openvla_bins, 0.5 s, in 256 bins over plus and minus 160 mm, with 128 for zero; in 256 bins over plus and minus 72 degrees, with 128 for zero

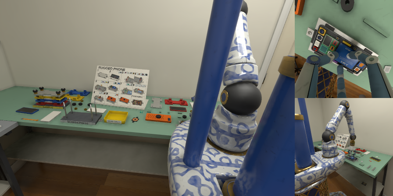R 303 148 868, -16 90 40, 99 17 0, 37, tips 0 -24 146, 20 12 146, -31 6 148. Base. Camera 504, 5 -92 -40

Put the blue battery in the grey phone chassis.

130 129 127 127 131 121 7 128 135 125 118 122 123 138 122 123 128 128 128
